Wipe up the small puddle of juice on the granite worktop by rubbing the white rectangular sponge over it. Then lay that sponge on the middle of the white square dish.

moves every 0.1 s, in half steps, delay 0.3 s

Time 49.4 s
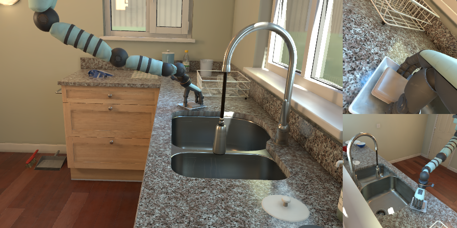C517 R533615673500600500583500556067t515506625i524588626m505588626r486586622l464586610e435548637

R500490500
R500476500499498498500
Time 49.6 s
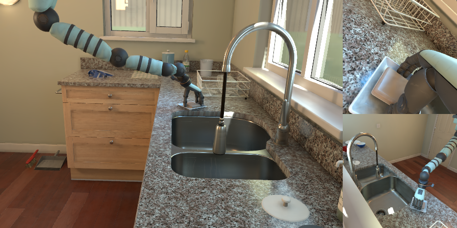C517 R533615673500600500583500556071t515504625i524590626m505590626r485591621l464587610e435548637

R500462500
R497450500
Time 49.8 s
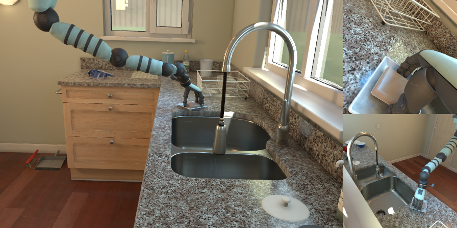C517 R533615673500600500583500556071t515504625i524590626m505590626r485590621l463590609e435548637

R485440497503500500500
R462434492
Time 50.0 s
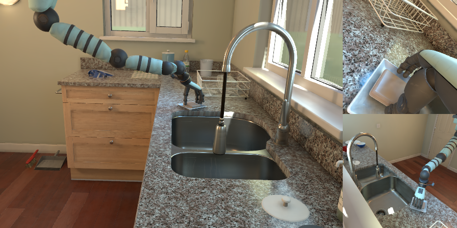C517 R533612673501600499582500557071t515504625i524590626m505590626r485590621l463590609e434549637

R447440486
R445452485
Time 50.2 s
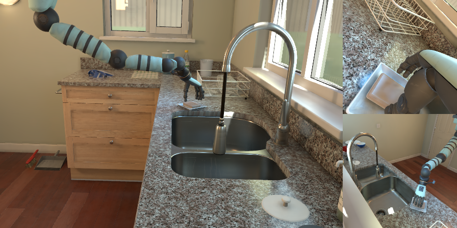C517 R532606673501600500582500557071t515504625i524590626m505590626r485590621l463590609e434550636

R461472490498500501500
R483490495
